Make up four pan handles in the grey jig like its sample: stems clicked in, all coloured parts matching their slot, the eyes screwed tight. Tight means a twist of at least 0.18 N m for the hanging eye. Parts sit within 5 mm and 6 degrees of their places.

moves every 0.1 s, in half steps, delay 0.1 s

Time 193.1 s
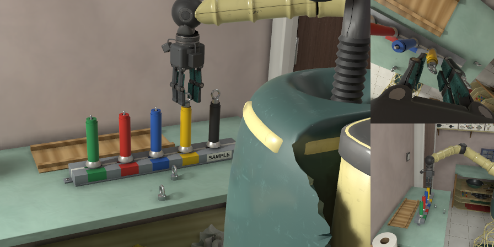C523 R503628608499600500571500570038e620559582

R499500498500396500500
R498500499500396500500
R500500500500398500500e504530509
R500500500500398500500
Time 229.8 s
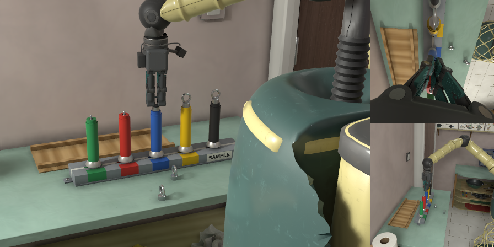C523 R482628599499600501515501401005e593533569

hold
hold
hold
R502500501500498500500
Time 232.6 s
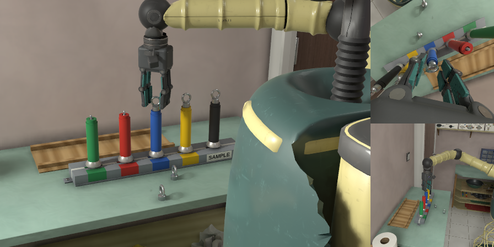C523 R482628599499600501400499504038e603571587

R499500498500398500500
R499502498500398500500
R500500500500396500500e496522505
R500500500501398498500
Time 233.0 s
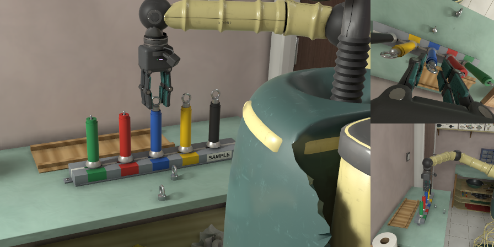C523 R482628599499600500427500432038e603575588

R500500500500398500500
R499498498500408500500
R501500498500446500500
R500500500500482500500
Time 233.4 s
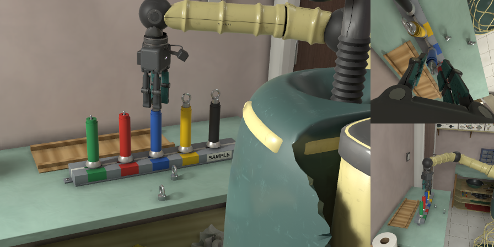C523 R482628599499600500472500404038e602578588

hold
hold
R498500499500500500462
hold
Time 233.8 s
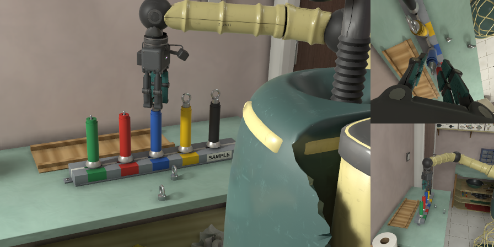C523 R482628599499600500472500404038e602578588

hold
hold
hold
hold
R501498498500510500500
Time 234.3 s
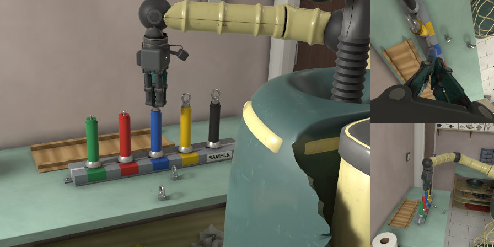C523 R482628599499600500472500404005e602578588

R501498498500548500500e500498500
R501498498500584500500
R501498498500600500500
R499498498500602500500
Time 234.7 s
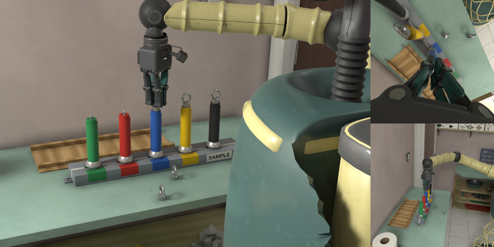C523 R482628599499600500434500425005e603576588

R499498498500602500500
R501498498500602500500e501486496
R501498498500604500500
R499498498500602500500
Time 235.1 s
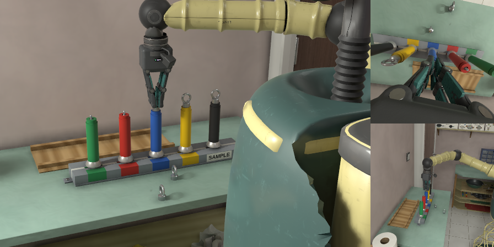C523 R482628599499600501400499503005e603572587

R497498497500602500500
R499498498500602500500
R499498498500602500500
R497498497500604500500e497484495
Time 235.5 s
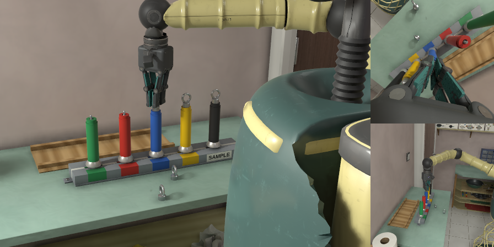C523 R482628599499600501424499565005e602567585

R497498497500604500500
R497498497500602500500
R497498497500602500500
R497498497500602500500
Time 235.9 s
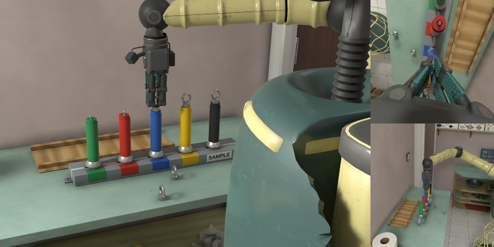C523 R482628599499600501503499600005e601562584

R497498497500602500500
R497498497500602500500
R497498497500602500500
R497498497500602500500
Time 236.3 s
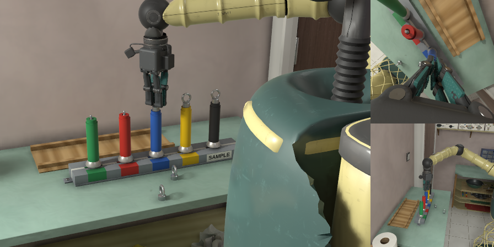C523 R482628599499600501572500570005e600555581

R499498498500604500500e495474488
R498498499500606500500
R498498499500606500500
R499498498500606500500
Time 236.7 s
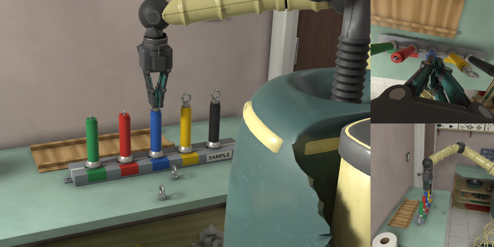C523 R482629599499600500600501497005e599549578

R499498498500608500500
R499498498500608500500
R499498498500606500500
R499498498500606500500
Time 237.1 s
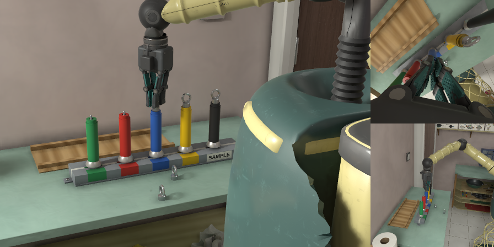C523 R482629599499600500566501425005e596540574

R499498498500608500500e484464477
R499498498500580500500
R501498498500536500500
hold
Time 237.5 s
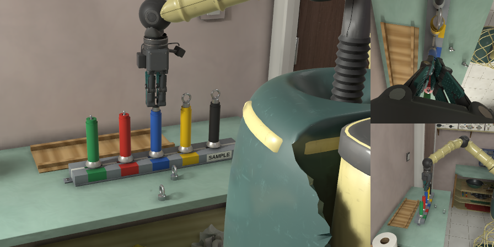C523 R482629599499600501516501401005e594534570

hold
R499498498500498500532
hold
hold
